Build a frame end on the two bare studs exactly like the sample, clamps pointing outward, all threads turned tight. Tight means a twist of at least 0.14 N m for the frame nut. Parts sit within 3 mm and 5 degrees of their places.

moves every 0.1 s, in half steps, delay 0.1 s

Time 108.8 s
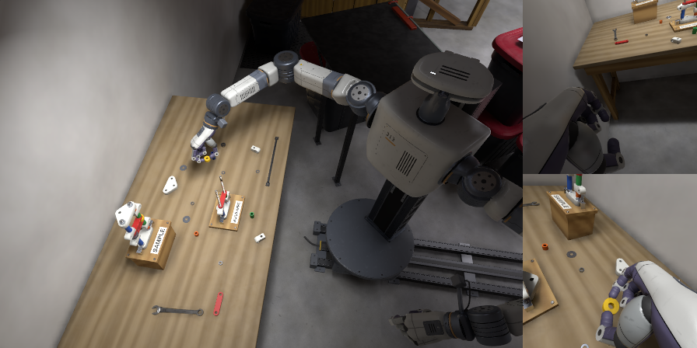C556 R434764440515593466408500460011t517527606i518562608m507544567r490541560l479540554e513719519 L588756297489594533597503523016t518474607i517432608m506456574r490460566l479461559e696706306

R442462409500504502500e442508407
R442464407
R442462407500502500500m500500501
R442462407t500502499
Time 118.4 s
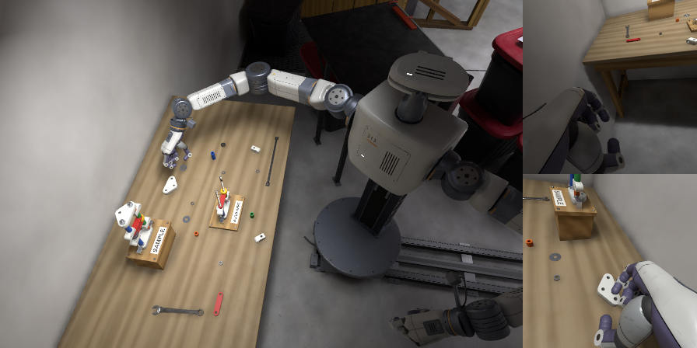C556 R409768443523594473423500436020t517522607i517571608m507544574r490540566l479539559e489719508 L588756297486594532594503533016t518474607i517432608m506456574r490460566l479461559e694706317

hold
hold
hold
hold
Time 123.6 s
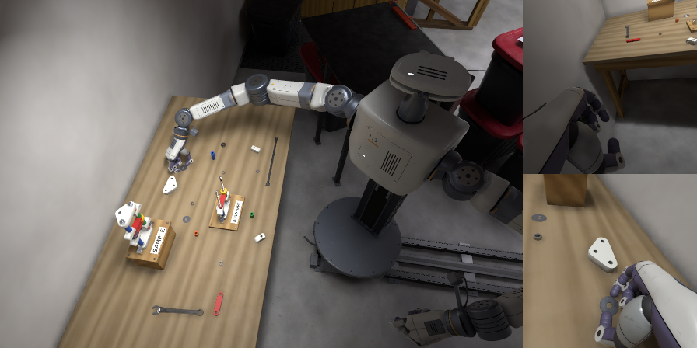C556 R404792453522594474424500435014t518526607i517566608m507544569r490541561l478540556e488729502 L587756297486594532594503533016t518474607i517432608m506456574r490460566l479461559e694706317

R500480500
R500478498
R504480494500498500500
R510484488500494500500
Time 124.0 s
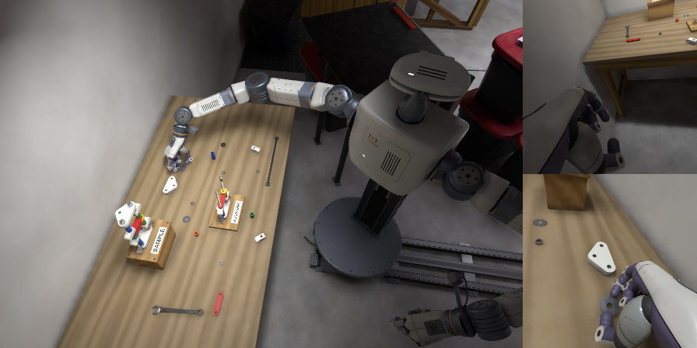C556 R404788453522594474424500435014t518526607i517566608m507544569r490541561l478540556e488728503 L588756297486594532594503533016t518474607i517432608m506456574r490460566l479461559e694706317

R522486472500488500500
R533488451500480500500
R547488429500472498500
R557488415500466498500
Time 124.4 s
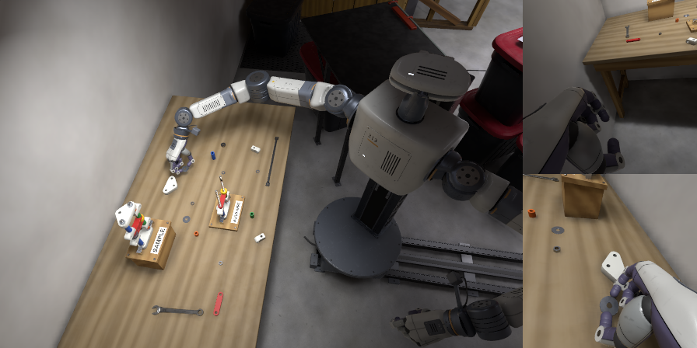C556 R411785444525594477433500426014t518526607i517566608m507544569r490541561l478540556e488727504 L587756297486594532594503533016t518474607i517432608m506456574r490460566l479461559e694706317

R558482409500464500500
R555474413500464500500
R545458417498462500500e481498464
R539444421500460500500
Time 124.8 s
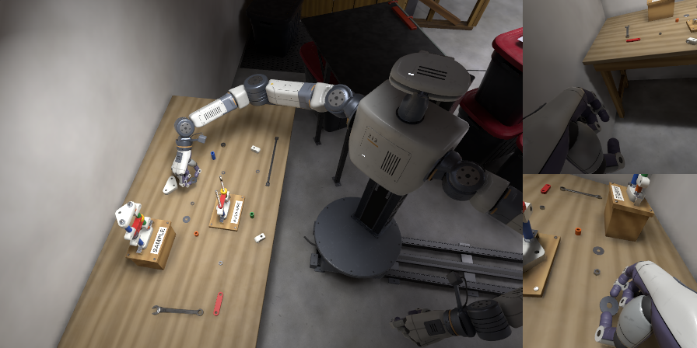C556 R421781429530594483451500413014t518526607i517566608m507544569r490541561l478540556e486728501 L587756297486594532594503533016t518474607i517432608m506456574r490460566l479461559e694706317

R531426429500460500500
R531420437500462498500
R531412443500462498500
R535412445500462498500
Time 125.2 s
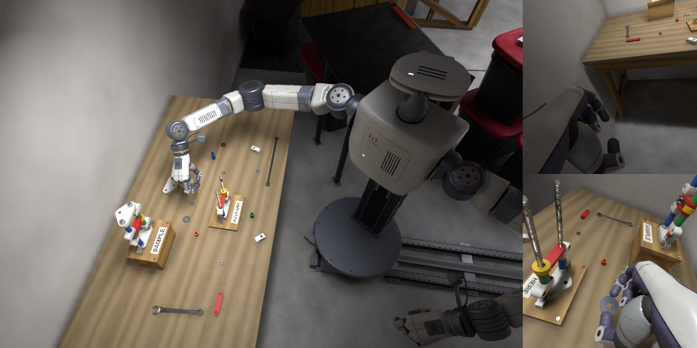C556 R429764414534594493480500402014t518526607i517566608m507544569r490541561l478540556e480726488 L587756297486594532594503533016t518474607i517432608m506456574r490460566l479461559e694706317

R541414447500462500500
R549418447500462500500
R555422449500462500500
R557428451500462500500e487474452
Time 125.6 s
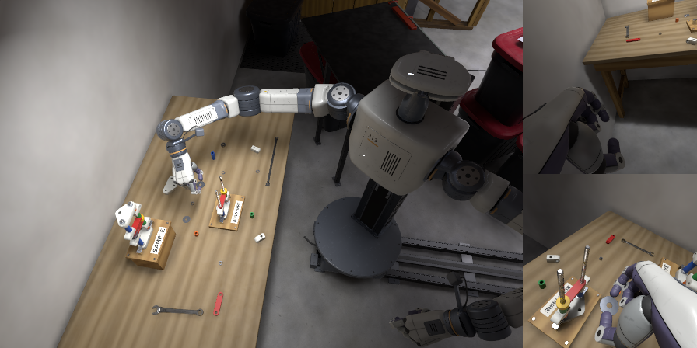C556 R438747404534594502506500400014t518526607i517566608m507544569r490541561l478540556e477722478 L587756297486594532594503533016t518474607i517432608m506456574r490460566l479461559e694706317

R557436453500464498500e489476452
R555448457500468498500e491480456
R547466463500472498500e495486464
R538484471500478500500e498496472
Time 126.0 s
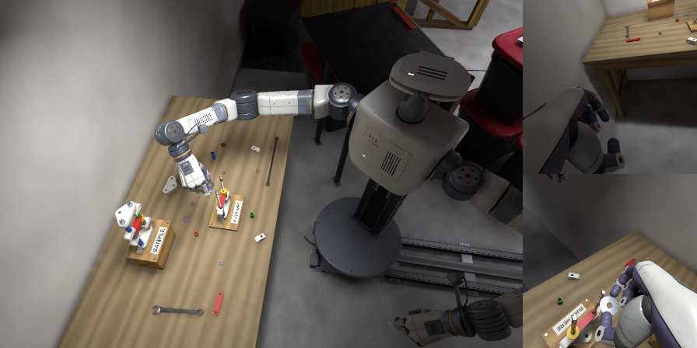C556 R448737396533594509527500404014t518526607i517566608m507544569r490541561l478540556e475718471 L587756297486594532594503533016t518474607i517432608m506456574r490460566l479461559e694706317

R524500482500486500500e500502484
R512510492
R502510498500498498500t499501499m500500499
R500504500
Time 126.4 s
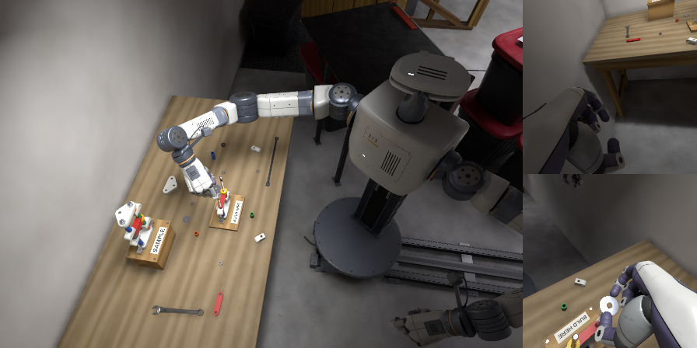C556 R452737393532594512535500406014t518526607i517566608m507544569r490541561l478540556e475718467 L587756297486594532594503533016t518474607i517432608m506456574r490460566l479461559e694706317

hold
hold
R500502500
R498504500498502502500
R496508500
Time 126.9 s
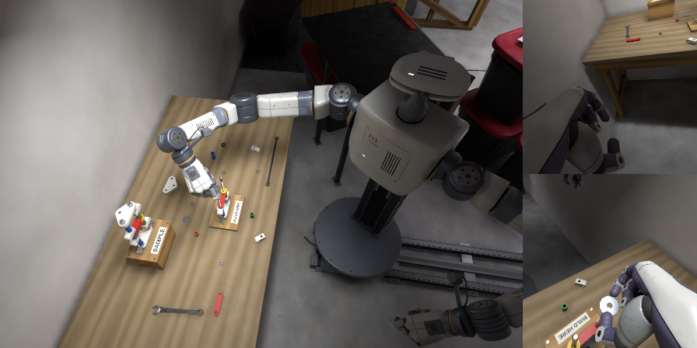C556 R452737393533594512535500406014t517526607i517566608m507544568r490541561l478540556e475718467 L588756297486594532594503533016t518474607i517432608m506456574r490460566l479461559e694706317

R498508502
R498508500
R500508500
R500508500
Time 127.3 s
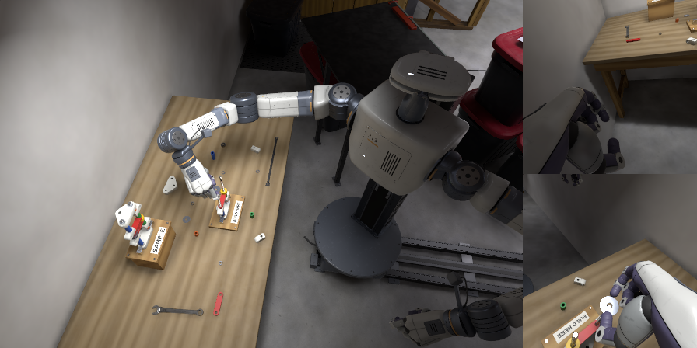C556 R452739393532594511534500406014t517526607i517566608m507544568r490541561l478540556e475719468 L587756297486594532594503533016t518474607i517432608m506456574r490460566l479461559e694706317

R500508500
R500506500
R500508500
R500506500
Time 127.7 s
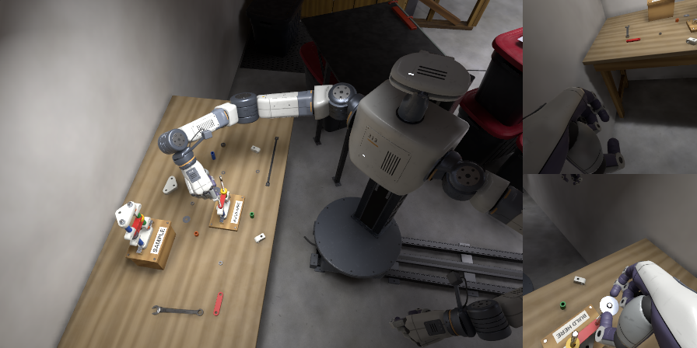C556 R452741393532594511534500406014t517526607i517566608m507544568r490541561l478540556e475720468 L587756297486594532594503533016t518474607i517432608m506456574r490460566l479461559e694706317

hold
hold
R500512500
R500526500
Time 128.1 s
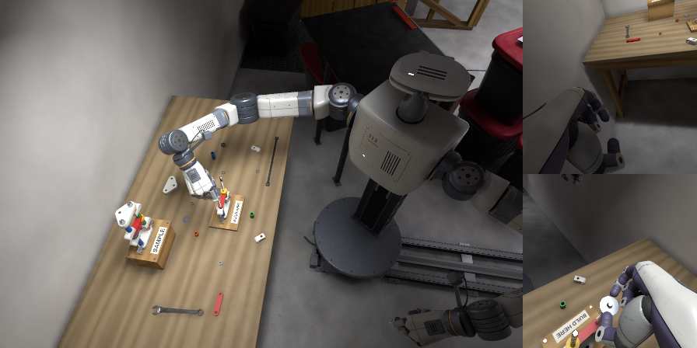C556 R452742393532594511534500406014t517526607i517566608m507544568r490541561l478540556e475720468 L587756297486594532594503533016t518474607i517432608m506456574r490460566l479461559e694706317

R500546500
R500562500
R498576500
R498580502
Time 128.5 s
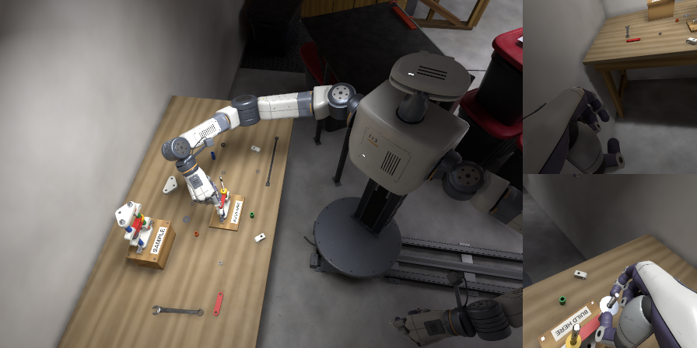C556 R452751393532594511534500406014t517526607i517566608m507544568r490541561l478540556e476723469 L587756297486594532594503533016t518474607i517432608m506456574r490460566l479461559e694706317

R500572500
R500556500
R500534500i501496498
R500518500
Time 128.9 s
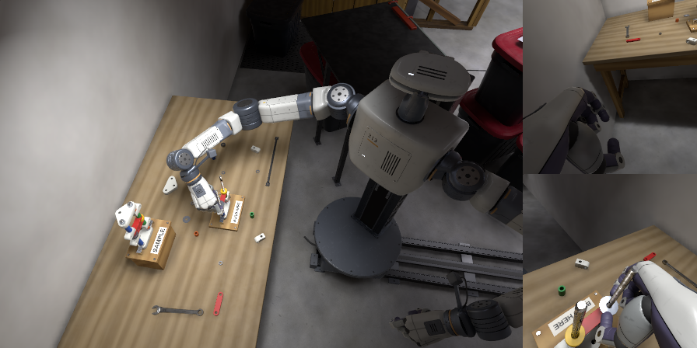C556 R452765393532594511534500406014t517526606i517566608m507544568r490541561l478540556e477730470 L587756297486594532594503533016t518474607i517432608m506456574r490460566l479461559e694706317

hold
hold
hold
Ri500498500
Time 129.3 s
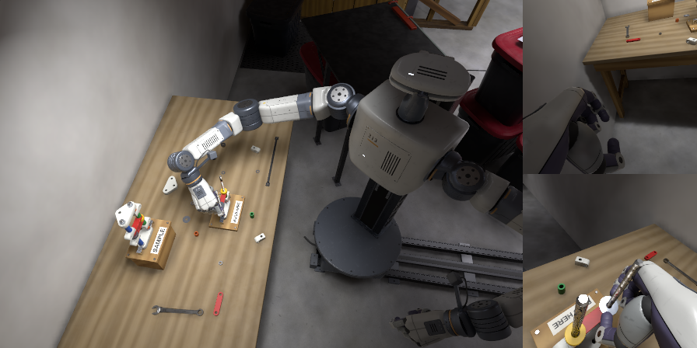C556 R452766393532594511534500406014t517526607i518566608m507544568r490541561l478540556e477730470 L587756297486594532594503533016t518474607i517432608m506456574r490460566l479461559e694706317

Rt500501500i500500501
R500500500t500498500i500502500
Rt500495500i500504499
Rt499493501i499508499m500500502r500500501l500500501
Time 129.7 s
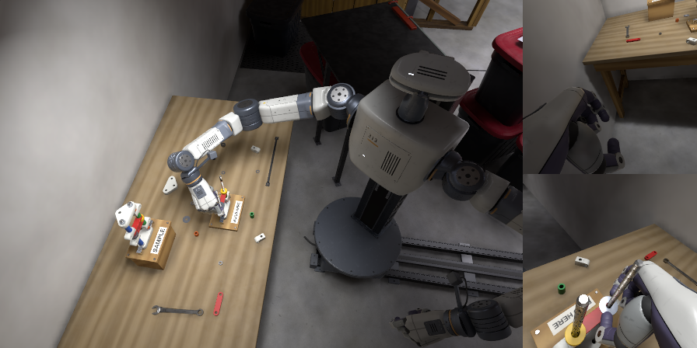C556 R452766393532594511534500406015t517525607i518567608m507544568r490541561l478540556e477730470 L587756297486594532594503533016t518474607i517432608m506456574r490460566l479461559e694706317

Rt499495500i499506500m500500504r500500502l500500502
Rt499498500m500500504
Rm500500504r500500502
Rr500500502l500500501
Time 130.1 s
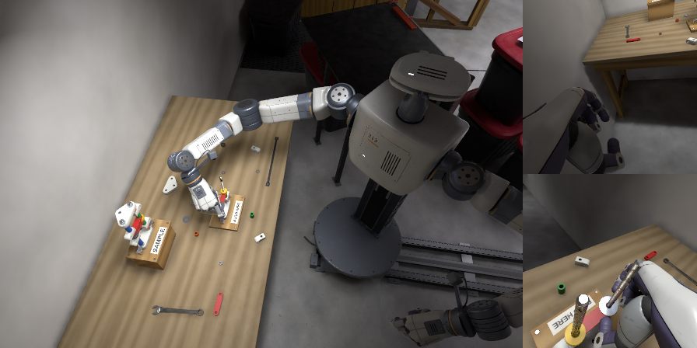C556 R452766393532594511534500406024t516520607i517574608m507544573r490541563l478540558e477730470 L587756297486594532594503533016t518474607i517432608m506456574r490460566l479461559e694706317

Rr500500502
hold
Rr500499501l501499501
R498496500r500499501
R492488498e496486496
R482480506500504500500
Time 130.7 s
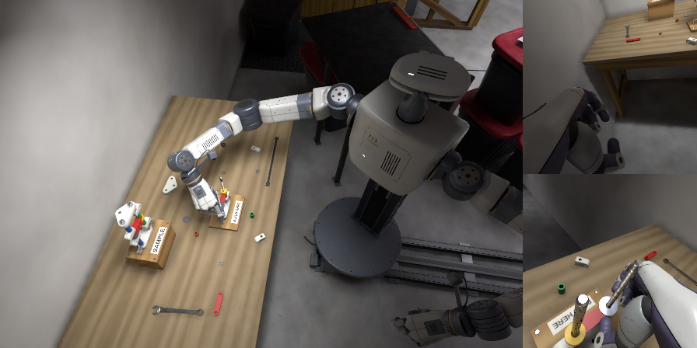C556 R452765393532594511534500406024t516520607i517574608m507544574r490540566l479539559e477730470 L587756297486594532594503533016t518474607i517432608m506456574r490460566l479461559e694706317

R468478523500512500500
R461486551500520500500
R461502581500530500500
R468518601500536500500
